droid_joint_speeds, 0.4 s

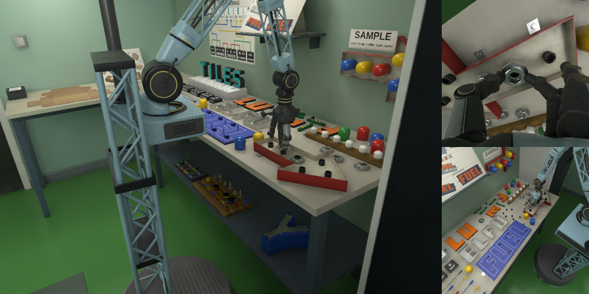R joints 7 35 2 129 -4 16 -71, 551 -40 79, 0 0 -100, 35 94 0, 38, tips 0 -33 176, 30 97 176, 0 29 178, -30 107 171. Torso joints 699. Camera -162 -1074 630, 34 84 -42, 92 -39 -4

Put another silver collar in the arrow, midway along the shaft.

[-0.01, 0.05, 0.00, -0.02, 0.00, -0.02, 0.01, 0.85, 0.000, 0.000, 0.000, 0.000, 0.000, 0.000, 0.000, 0.000, 0.000, 0.000, 0.000, 0.000, 0.000]
